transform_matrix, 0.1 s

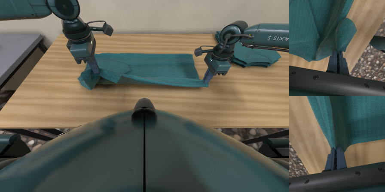R 446 -294 877, -12 0 -99, 99 0 -12, 4. L 419 189 973, -1 0 -100, -99 -14 1, 3. Base. Head 0 57. Camera 99 0 1278, 54 0 -84, 0 -100 0
right matrix: 0.000 0.993 -0.117 0.446 1.000 0.000 -0.002 -0.294 -0.002 -0.117 -0.993 0.877; gripper: 0.004
left matrix: 0.143 -0.990 -0.015 0.419 -0.990 -0.143 -0.002 0.189 0.000 0.015 -1.000 0.973; gripper: 0.003
base: 0.000 0.000 0.000
head: 0.000 1.001

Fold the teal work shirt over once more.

right matrix: 0.000 0.984 -0.178 0.453 1.000 0.000 -0.002 -0.294 -0.002 -0.178 -0.984 0.877; gripper: 0.000
left matrix: 0.064 -0.997 -0.041 0.439 -0.998 -0.064 0.000 0.189 -0.003 0.041 -0.999 0.973; gripper: 0.000
head: 0.001 0.998
